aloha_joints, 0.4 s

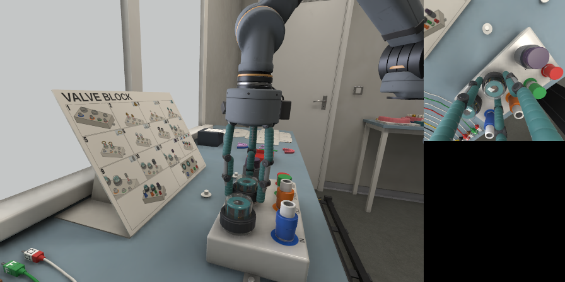R joints 17 -46 40 105 -10 40 -159, 536 137 80, 0 0 -100, -4 -100 0, 57. Torso joints 772. Camera 496 542 269, 27 -94 -22, -96 -28 3
[0.298, -0.807, 0.697, 1.840, -0.177, 0.696, -2.773, 0.45, 0.772]

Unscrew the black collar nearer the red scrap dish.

[0.295, -0.802, 0.702, 1.834, -0.176, 0.707, -2.784, 0.57, 0.772]
